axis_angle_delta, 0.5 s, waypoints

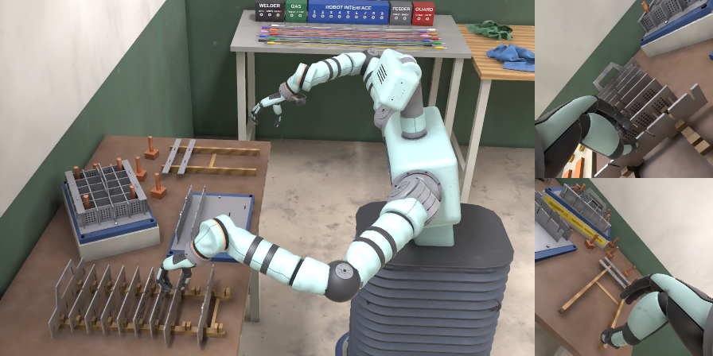R 496 -320 168, 14 0 -99, 99 0 14, 52, tips 13 7 105, 18 72 105, 3 72 105. L 659 408 88, 9 0 -100, -99 -5 -9, 14, tips 13 -26 104, 18 -52 105, 3 -53 105. Base. Camera 353 1553 1105, 6 -85 -52, -100 -8 0

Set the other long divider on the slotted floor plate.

right position: 0.0 0.0 0.0; gripper: 5.2; thumb: 0.0 0.0 0.0; index: 0.0 0.0 0.0; middle: 0.0 0.0 0.0
left position: 0.0 0.1 -2.9; rotation: -0.01 0.13 0.99 0.5; gripper: 1.4; thumb: 0.0 -0.1 0.0; index: 0.0 0.0 0.0; middle: 0.0 0.0 0.0
base: 0.0 0.0 0.0
